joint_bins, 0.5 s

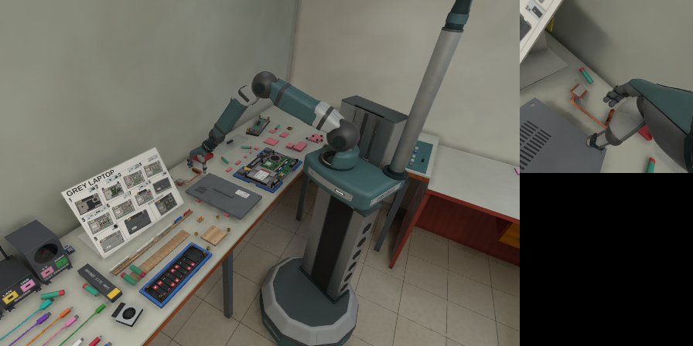R joints 64 63 84 -3 6, 361 -581 888, 5 4 -100, 36 -93 -2, 73, tips 15 3 124, 24 91 125, 6 91 125. Torso joints 771. Base. Camera 878 537 1737, -52 -63 -58, -79 61 5

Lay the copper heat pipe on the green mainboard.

118 150 80 151 134 195 128 128 128 128 128 128 128 128 128 128 128 128 128
